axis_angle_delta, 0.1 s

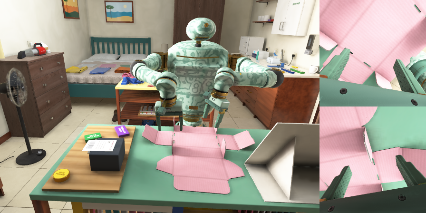R 620 -127 909, -12 9 -99, -1 -100 -9, 83. L 525 59 912, 0 -18 -98, -87 -48 8, 83. Base. Camera 1405 -90 1325, -92 -10 -37, -11 99 1

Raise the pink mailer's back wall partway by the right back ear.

right position: 2.2 0.5 -2.0; rotation: -0.75 -0.66 -0.03 2.3; gripper: 8.0
left position: -0.2 -2.3 -2.7; rotation: -0.12 -0.21 -0.97 14.8; gripper: 8.0
base: 0.0 0.0 0.0
